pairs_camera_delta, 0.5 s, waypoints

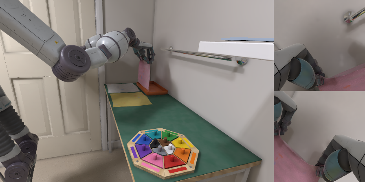R 85 -214 1096, 30 81 51, 78 -51 35, 0, tips 18 51 153, 27 65 155, 6 64 156. L 40 -278 1278, 34 84 43, -86 46 -22, 0, tips 21 -51 154, 30 -65 156, 6 -62 154. Base. Camera 1128, 3 -95 -31

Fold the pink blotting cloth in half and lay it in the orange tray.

R: position x=+0 y=+23 z=+8 rotation rx=-0.4 ry=+0.4 rz=+0.1 thumb thumb_x=+6 thumb_y=+26 thumb_z=-10 index index_x=+1 index_y=-22 index_z=-9 middle middle_x=+1 middle_y=-9 middle_z=-5 | L: position x=+3 y=+26 z=+10 rotation rx=+0.1 ry=+0.0 rz=-0.1 grip=+1 thumb thumb_x=+4 thumb_y=-29 thumb_z=-12 index index_x=-1 index_y=+22 index_z=-9 middle middle_x=+1 middle_y=+7 middle_z=-4 | base forward=+0 left=-1 turn_left=+0.0
